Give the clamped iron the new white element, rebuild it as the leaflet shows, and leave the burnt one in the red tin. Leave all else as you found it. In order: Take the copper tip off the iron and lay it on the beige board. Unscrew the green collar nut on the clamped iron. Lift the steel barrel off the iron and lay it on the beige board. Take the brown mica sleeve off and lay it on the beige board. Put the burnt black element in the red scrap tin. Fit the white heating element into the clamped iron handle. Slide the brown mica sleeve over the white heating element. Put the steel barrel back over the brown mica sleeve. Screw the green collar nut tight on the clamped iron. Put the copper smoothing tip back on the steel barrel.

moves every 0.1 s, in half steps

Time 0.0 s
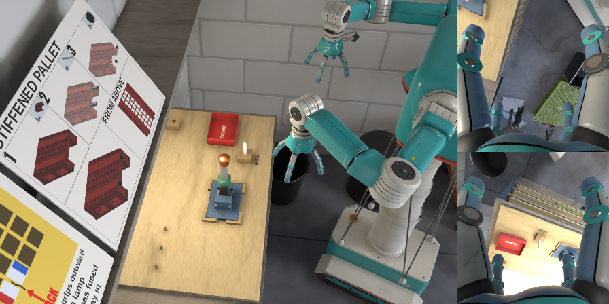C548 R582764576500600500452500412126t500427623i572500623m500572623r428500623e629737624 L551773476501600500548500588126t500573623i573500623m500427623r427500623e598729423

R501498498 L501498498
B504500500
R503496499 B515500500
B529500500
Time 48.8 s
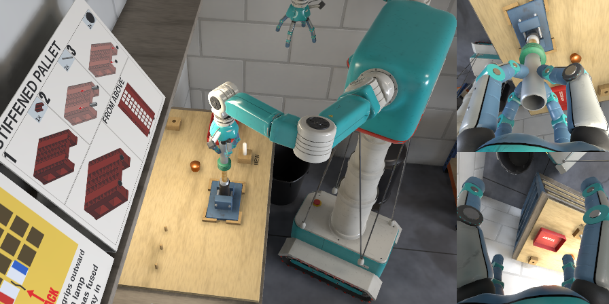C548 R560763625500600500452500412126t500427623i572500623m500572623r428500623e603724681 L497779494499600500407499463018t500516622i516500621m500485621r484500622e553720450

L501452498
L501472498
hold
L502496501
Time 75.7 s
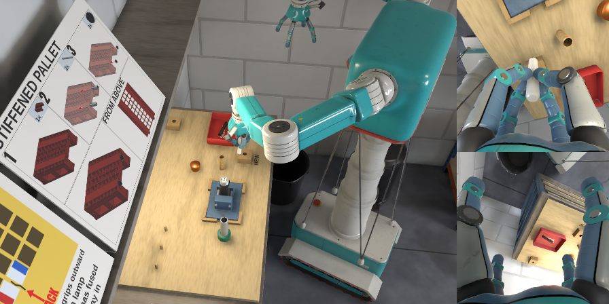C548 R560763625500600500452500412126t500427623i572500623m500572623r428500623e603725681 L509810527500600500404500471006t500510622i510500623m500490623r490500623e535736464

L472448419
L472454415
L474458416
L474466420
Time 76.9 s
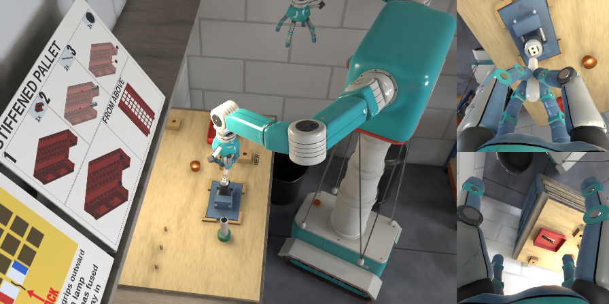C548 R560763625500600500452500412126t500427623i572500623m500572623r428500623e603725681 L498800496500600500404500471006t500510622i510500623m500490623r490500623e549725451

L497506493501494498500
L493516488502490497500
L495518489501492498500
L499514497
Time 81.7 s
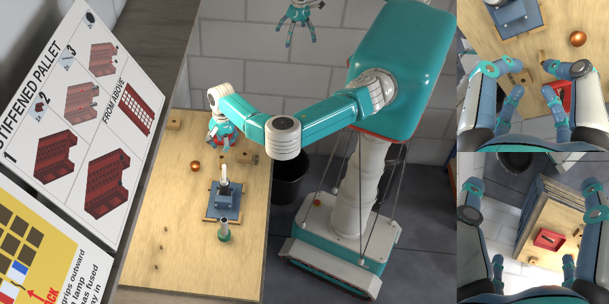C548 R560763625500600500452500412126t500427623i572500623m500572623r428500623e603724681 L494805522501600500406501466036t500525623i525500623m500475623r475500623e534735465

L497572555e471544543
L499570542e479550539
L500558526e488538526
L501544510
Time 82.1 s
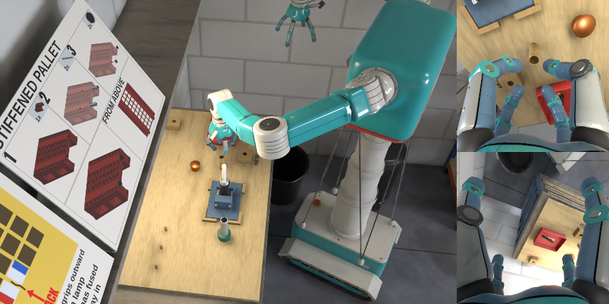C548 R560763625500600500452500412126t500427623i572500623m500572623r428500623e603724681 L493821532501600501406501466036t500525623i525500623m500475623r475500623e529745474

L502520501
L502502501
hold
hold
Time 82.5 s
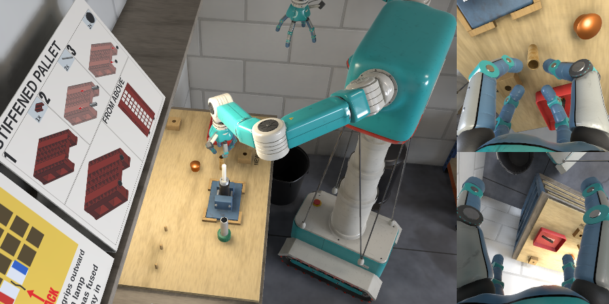C548 R560763625500600500452500412126t500427623i572500623m500572623r428500623e603724681 L493824532501600501406501466036t500525623i525500623m500475623r475500623e529747475

L501514498499500502500
L501534498499502502500
L503546499
L503548499
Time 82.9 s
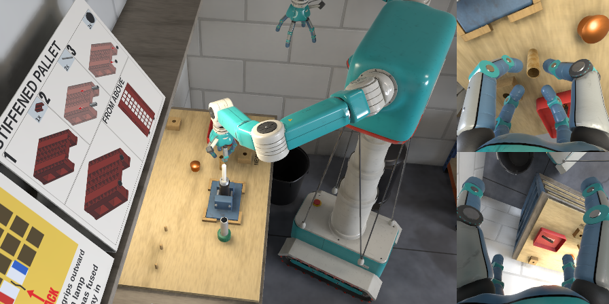C548 R560763625500600500452500412126t500427623i572500623m500572623r428500623e603724681 L493831532500600500406500467036t500525623i525500623m500475623r475500623e529750476

L501544498
L501536498
L500520500
hold
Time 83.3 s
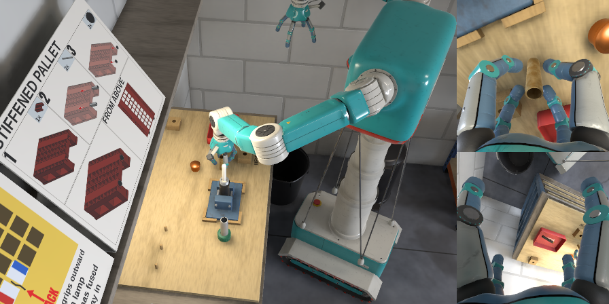C548 R560763625500600500452500412126t500427623i572500623m500572623r428500623e603724681 L493839532500600500406500467036t500525623i525500623m500475623r475500623e529755478

hold
hold
hold
Lt500496500i495500500m500505500r504500500
Lt500489500i488500500m500512500r512500500
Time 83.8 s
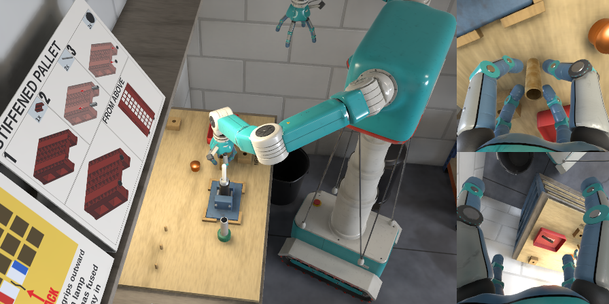C548 R560763625500600500452500412126t500427623i572500623m500572623r428500623e603724681 L493839532500600500406500467032t500523623i523500623m500477623r477500623e529755478

Lt500489500i488500500m500513500
Lt500488500i488500500m500512500r512500500
Lt500496498i493500497m500507497r506500497
Lt500492495i486500492m500514491r513500492
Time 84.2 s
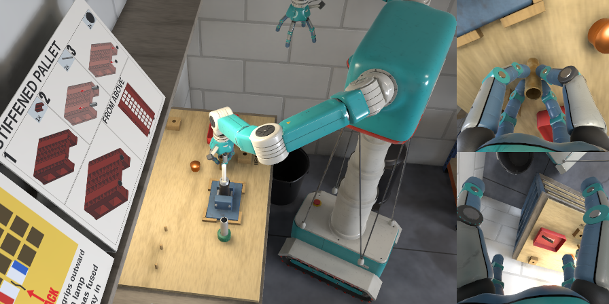C548 R560763625500600500452500412126t500427623i572500623m500572623r428500623e603724681 L493839532500600500406500467015t500514623i514500624m500486624r486500624e529755478

Lt500486491i479500486m500522485r521500486
Lm500522486r521500487
L503494499t500486492i480500487m500521487
L503480499
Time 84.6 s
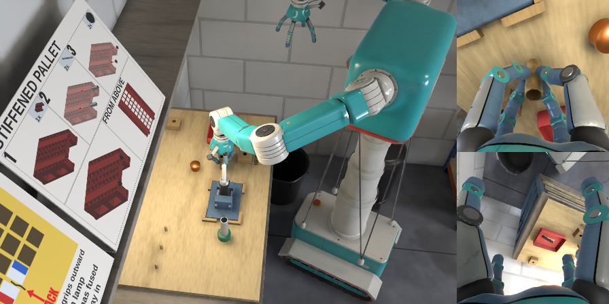C548 R560763625500600500452500412126t500427623i572500623m500572623r428500623e603724681 L493839532500600500406500467012t500513622i512500622m500487623r487500622e529755478

L502462494
L504440483
L504422472
L506412461
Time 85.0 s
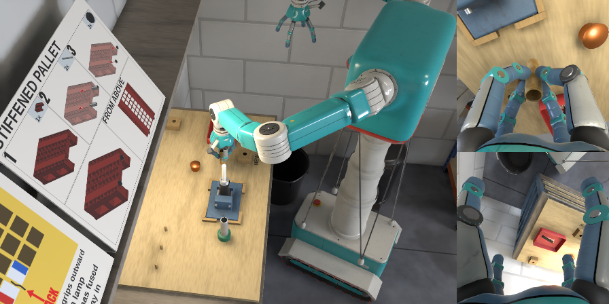C548 R560763625500600500452500412126t500427623i572500623m500572623r428500623e603724681 L494828529500600500406500467012t500513622i512500622m500487623r487500622e530748473

L508410452
L508410448
L506410447
L508412445
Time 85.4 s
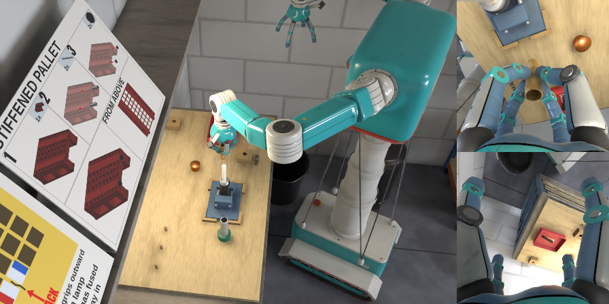C548 R560763625500600500452500412126t500427623i572500623m500572623r428500623e603724681 L495806517499600500406500467012t500513622i512500622m500487623r487500622e536736463

L509414443
L509416439
L509420439
L510430442
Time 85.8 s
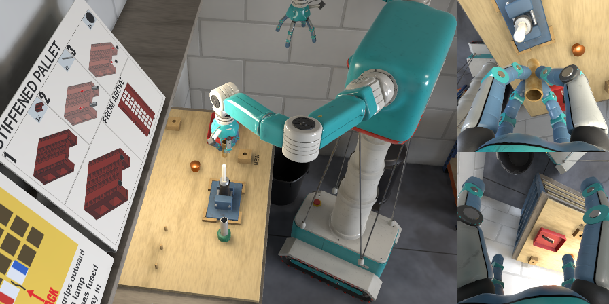C548 R560763625500600500452500412126t500427623i572500623m500572623r428500623e603724681 L497788504499600500406499467012t500513622i512500622m500487623r487500622e546725454

L508444448
L506472461
L504496476
L503504488
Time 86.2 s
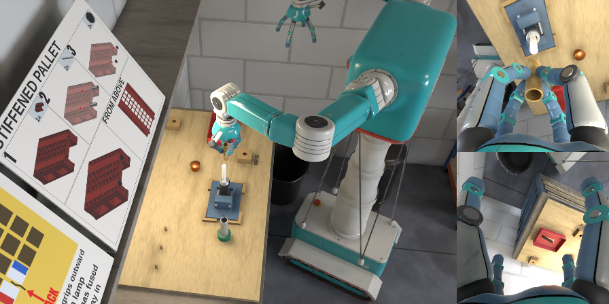C548 R560763625500600500452500412126t500427623i572500623m500572623r428500623e603724681 L498784497500600500406500467012t500513622i512500622m500487623r487500622e552720450

L501500496
hold
hold
L497510493497500501500
L493524488
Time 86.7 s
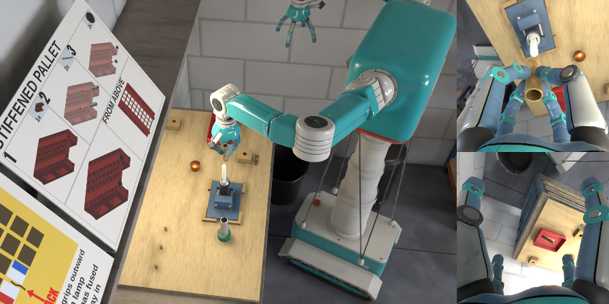C548 R560763625500600500452500412126t500427623i572500623m500572623r428500623e603724681 L498785496500600499406499467012t500513622i512500622m500487623r487500622e552720450

L494526491
L498520496
L501520498
L503524499i481501488m499520488r520501488
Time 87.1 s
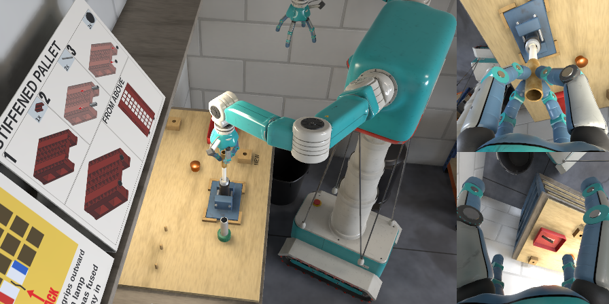C548 R560763625500600500452500412126t500427623i572500623m500572623r428500623e603724681 L497791495500600499406499467012t500513622i512500622m500487623r487500622e551722451

L503536499
L500548500
L500554500
L500552500e489514505
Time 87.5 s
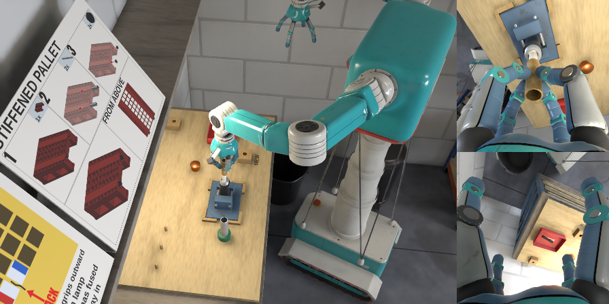C548 R560763625500600500452500412126t500427623i572500623m500572623r428500623e603724681 L497802495500600499406499467012t500513622i512500622m500487623r487500622e549726451

L503540499
L503524499
L503512499
hold
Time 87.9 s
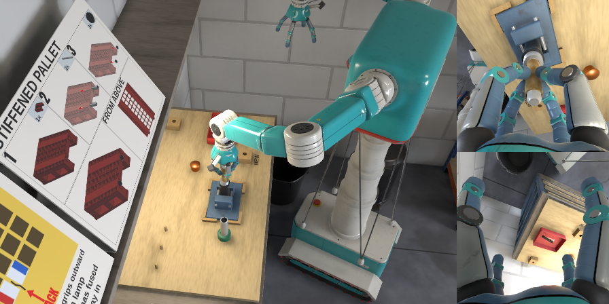C548 R560763625500600500452500412126t500427623i572500623m500572623r428500623e603724681 L497808495499600499406499467012t500513622i512500622m500487622r487500622e547727452

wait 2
Lt500493496i490500495m499511495r511500495
Lt500501500i499500500m500501500r501500500
Lt500502500i501500500m500499500r499500500
Lt500502500i502500500m500497500r497500500
Lt500503500i503500500m500496500r496500500
Lt500508500i509500500m500490500r492500500
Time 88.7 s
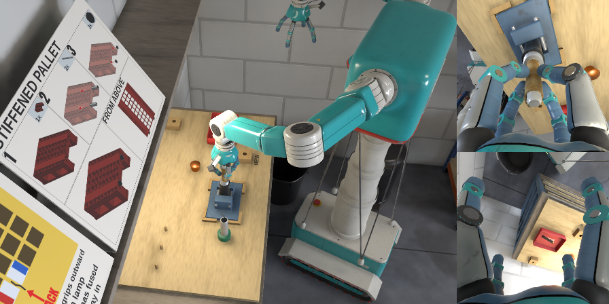C548 R560763625500600500452500412126t500427623i572500623m500572623r428500623e603724681 L497809495500600499406499467018t500517622i515500623m500485623r484500623e547728452

Lt500508500i510500500r492500500
Lm500493500
Lm500496500
Lr498500500
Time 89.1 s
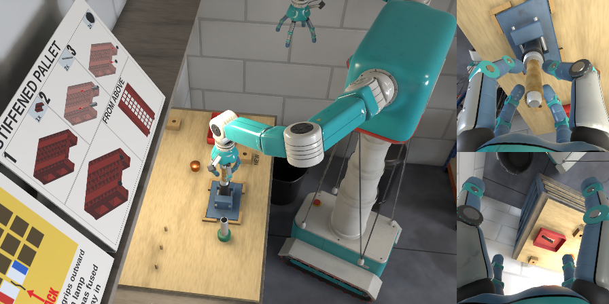C548 R560763625500600500452500412126t500427623i572500623m500572623r428500623e603724681 L497809495500600499406499467035t500524622i524500623m500476623r476500623e547728452

L500484500
L501464498
L501444498
L502428497
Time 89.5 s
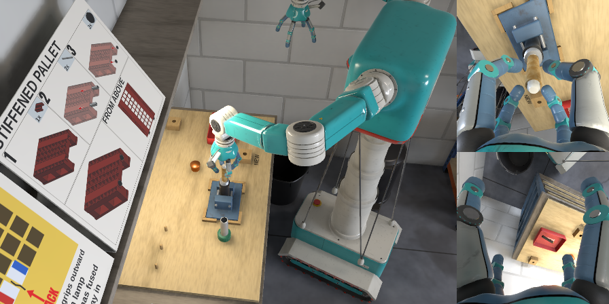C548 R560763625500600500452500412126t500427623i572500623m500572623r428500623e603724681 L497802495499600499406499467036t500525622i525500623m500475623r475500623e549725452

L503430485t500502500i501500500m500499500r499500500
L503446466500498500500
L503478442t500503500i503500500m500497500r497500500
L501512419501498498500
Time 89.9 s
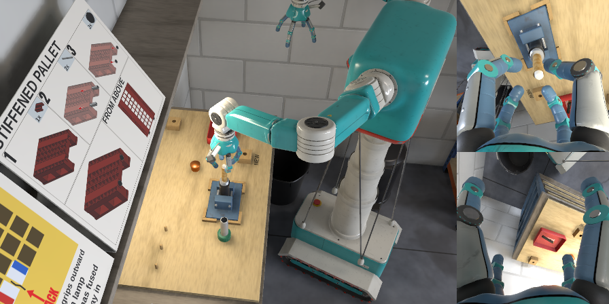C548 R560763625500600500452500412126t500427623i572500623m500572623r428500623e603724681 L497792488499600499406499466039t500527622i526500623m500474623r474500623e554719449

L503538408501496498500t500504500i504500500m500496500r496500500
L502554410
L502562417500498500500
L502566425500496500500
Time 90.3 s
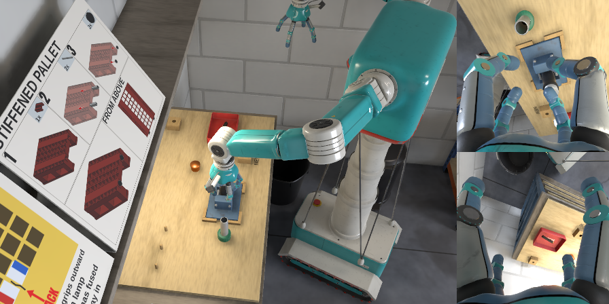C548 R560763625500600500452500412126t500427623i572500623m500572623r428500623e603724681 L497801470500600500407500464046t500530622i530500623m500471623r471500623e558719447

L502562439
L503552459
L503532478500500500500
L501510491
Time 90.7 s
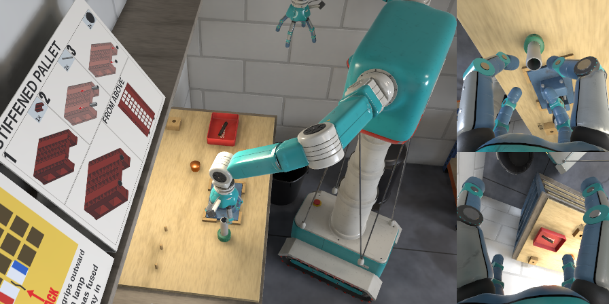C548 R560763625500600500452500412126t500427623i572500623m500572623r428500623e603724681 L497815458500600500407500463047t500530622i530500623m500470623r470500623e556723447

L501500498
hold
hold
L501508503
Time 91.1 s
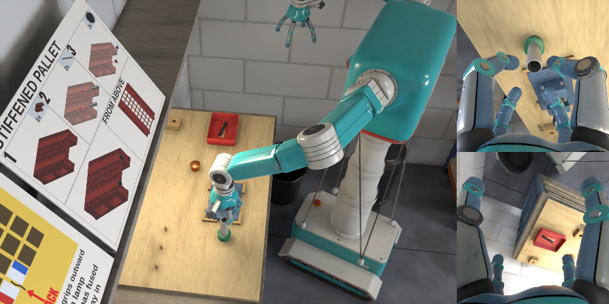C548 R560763625500600500452500412126t500427623i572500623m500572623r428500623e603724681 L497815458500600499407500463047t500530622i530500623m500470623r470500623e556723447

L502524504
L501536503
L501542503
L502542501
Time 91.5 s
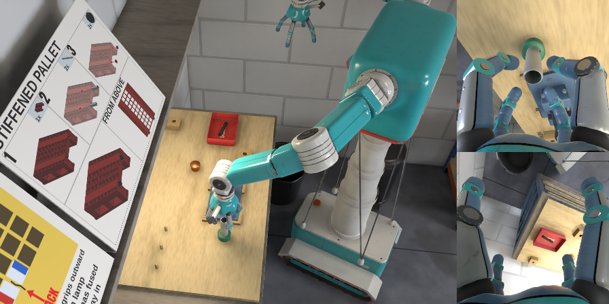C548 R560763625500600500452500412126t500427623i572500623m500572623r428500623e603724681 L497824459500600500407500463047t500530622i530500623m500470623r470500623e554727447

L502540501
L500534500
L501528498
L503516499503500499500
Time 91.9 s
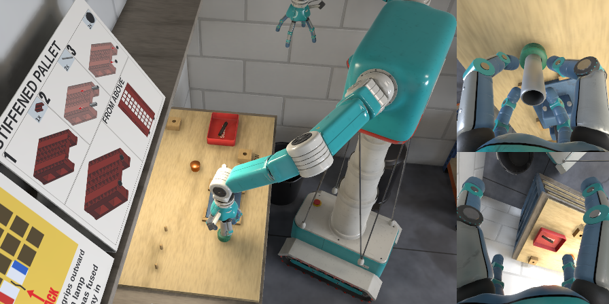C548 R560763625500600500452500412126t500427623i572500623m500572623r428500623e603724681 L497832459500600500407500463047t500530622i530500623m500470623r470500623e551732448

hold
L500496500500500500500
hold
Lt500497500i497500500m500503500r502500500
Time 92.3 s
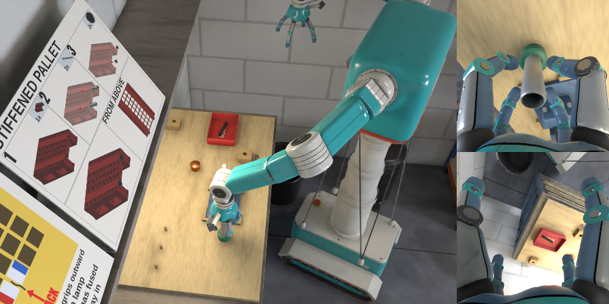C548 R560763625500600500452500412126t500427623i572500623m500572623r428500623e603724681 L497832459500600500407500463047t500530622i530500623m500470623r470500623e551733448

L501496498t500498500i495500499m500505499r504500499
Lt500492498i486500496m500514496r513500496
L499496497t500495501i494500501m500506501r505500501
Lt500490501i491500501m500509501r508500501
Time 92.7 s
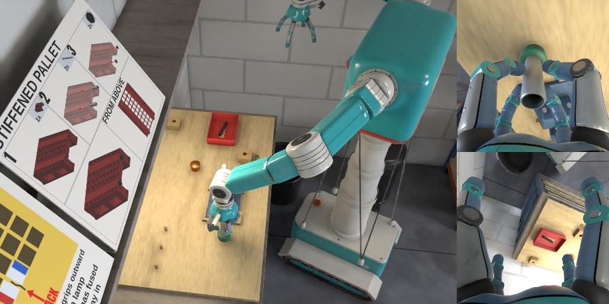C548 R560763625500600500452500412126t500427623i572500623m500572623r428500623e603724681 L497832458500600500407500463031t500524622i521500622m500479622r478500622e551733448

Lt500491501i492500502m500508502r507500502
Lt500489500i490500500m500510500r510500500
Lt500495500i495500500m500501500r504500500
Lt500495497i491500495m500510495r508500496
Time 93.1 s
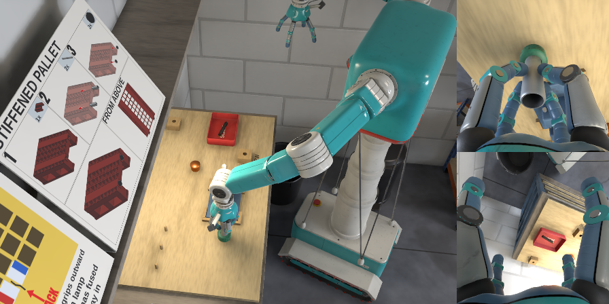C548 R560763625500600500452500412126t500427623i572500623m500572623r428500623e603724681 L497832458500600500407500463021t500517624i517500625m500483625r482500624e551733448

Lt500487492i479500487m500522487r519500489
Lt500480487i470500478m500532478r529500480
Lt500479486i470500478m500531477r529500479
L503492499t500480487m500531478r529500480
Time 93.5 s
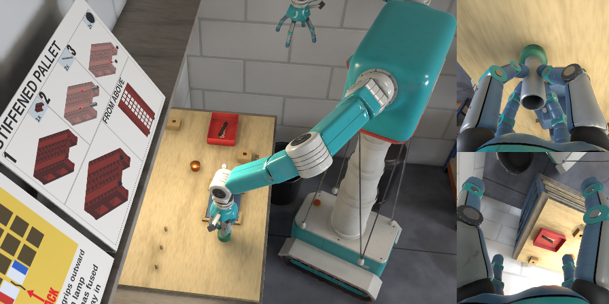C548 R560763625500600500452500412126t500427623i572500623m500572623r428500623e603724681 L497832459500600500407500463017t500516622i515500623m500484623r484500622e551733448

L503478499i471500479
L500462500
L500446500
L502430501
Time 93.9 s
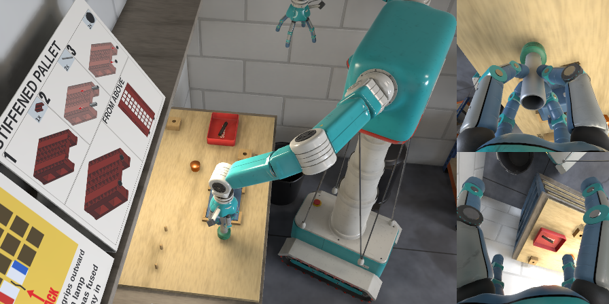C548 R560763625500600500452500412126t500427623i572500623m500572623r428500623e603724681 L497824459500600500407500463017t500516622i515500623m500484623r484500622e553729448

L503414507
L502402516
L502398523500498500500
L502400530
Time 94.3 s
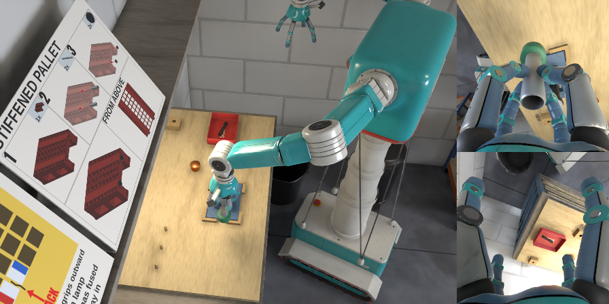C548 R560763625500600500452500412126t500427623i572500623m500572623r428500623e603724681 L497806462500600500407500462017t500516622i515500623m500484623r484500622e558719446

L502404540
L504408548
L503412557
L503418564500500500500
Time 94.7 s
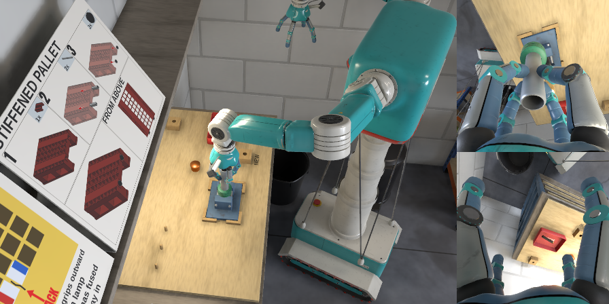C548 R560763625500600500452500412126t500427623i572500623m500572623r428500623e603724681 L497784475500600500407500462017t500516622i515500623m500484623r484500622e561714446

L503428572
L503438579500500500500
L504454582
L503472579
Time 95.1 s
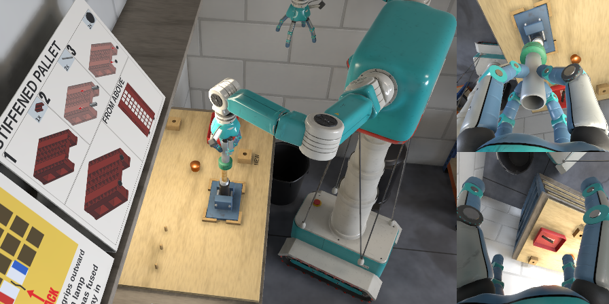C548 R560763625500600500452500412126t500427623i572500623m500572623r428500623e603724681 L498773492500600500407500462017t500516622i515500623m500484623r484500622e556716449

L503496557e469512518
L501512532
L501510513
hold
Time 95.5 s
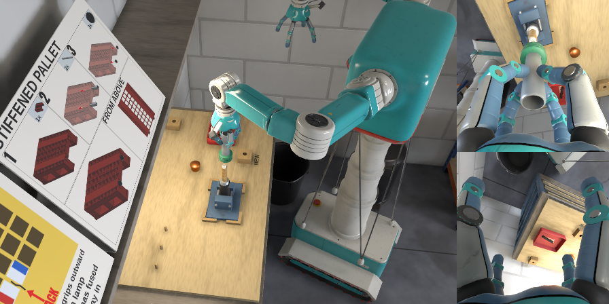C548 R560763625500600500452500412126t500427623i572500623m500572623r428500623e603724681 L498775498501600500407500462017t500516622i515500623m500484623r484500622e551719451

hold
L503496499
L502498497
L499504487502500501500
L495512478503500499500
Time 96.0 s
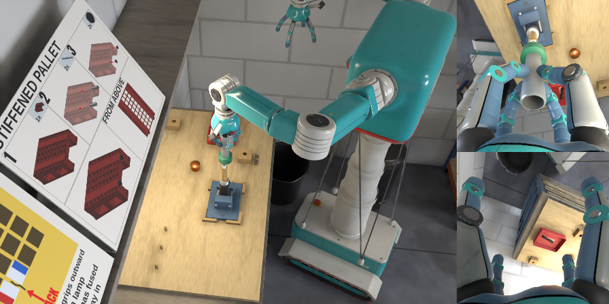C548 R560763625500600500452500412126t500427623i572500623m500572623r428500623e603724681 L497777497500600501407501462017t500516622i515500623m500484623r484500622e552719451

L498518482
L499522490
L499524497
L500524500
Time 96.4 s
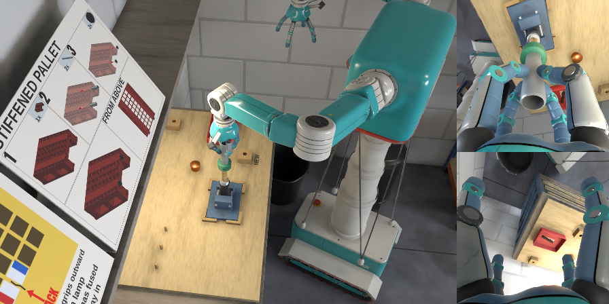C548 R560763625500600500452500412126t500427623i572500623m500572623r428500623e603724681 L497783495501600501407501462017t500516622i515500623m500484623r484500622e552719450

L502520501
L503518499
L503522499
L502526501
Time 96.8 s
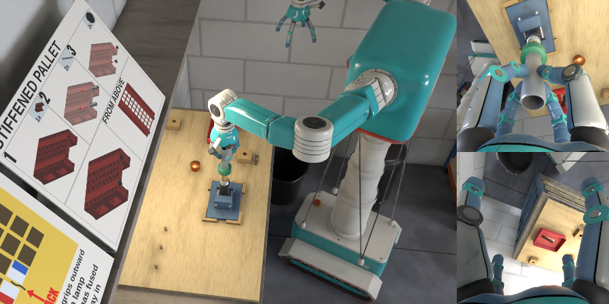C548 R560763625500600500452500412126t500427623i572500623m500572623r428500623e603724681 L497789495501600501408501462017t500516622i515500623m500484623r484500622e552721450

L500534500
L500542500
L501542498
L503536499
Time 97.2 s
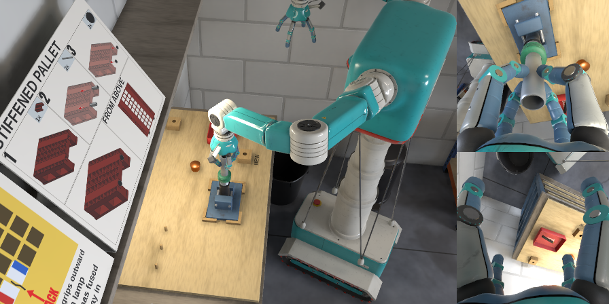C548 R560763625500600500452500412126t500427623i572500623m500572623r428500623e603724681 L497798495501600501408501462017t500516622i515500623m500484623r484500622e550724451

L503528499
L502518501t500481488i471499480r529499480
L502508501
hold
hold
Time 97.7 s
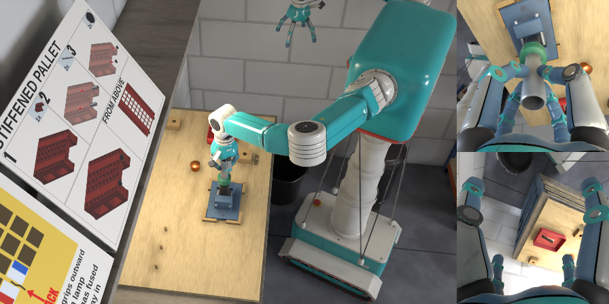C548 R560763625500600500452500412126t500427623i572500623m500572623r428500623e603724681 L497802495501600501408501462017t500516622i515500623m500485623r484500622e549726451

hold
Lt500490495i484499492m500517491r516499492
L503500499t500500501i499500500m500501500r501500500
Lt500501500i501500500m500499500r499500500
Lt500502500i502500500m500497500r498500500
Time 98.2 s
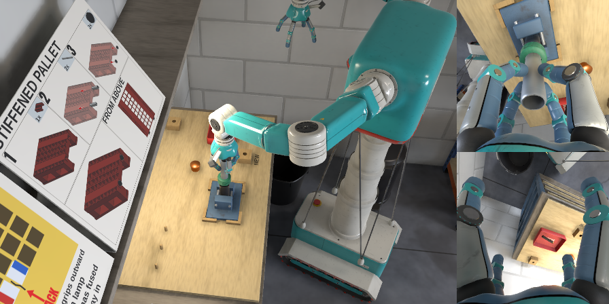C548 R560763625500600500452500412126t500427623i572500623m500572623r428500623e603724681 L497802495501600501408501462022t500518623i517500623m500483624r482500623e549725451

Lt500503499i503500499m500497499r497500499
Lt500508500i509500500m500491500r492500500
Lt500517500i518500500m500483500r484500500
Lt500518500i519500500m500481500r482500500
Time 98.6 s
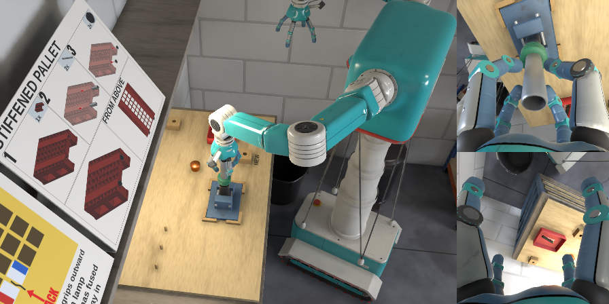C548 R560763625500600500452500412126t500427623i572500623m500572623r428500623e603724681 L497802495501600501408501462045t500530623i528500623m500472623r472500623e549726451

Li514500500r486500500
hold
hold
hold
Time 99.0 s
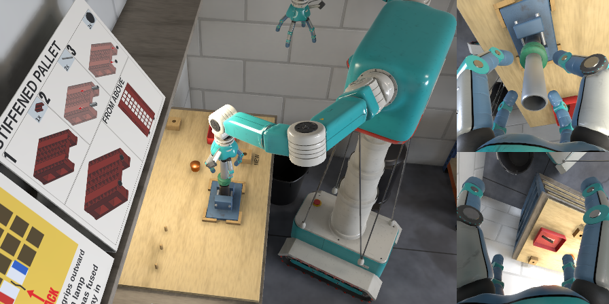C548 R560763625500600500452500412126t500427623i572500623m500572623r428500623e603724681 L497802495501600501407501462064t500539623i538500623m500461623r462500623e549726451

L500498500499492497500
L500502500494476491500
L497508501492458483500
L496514499494440472500
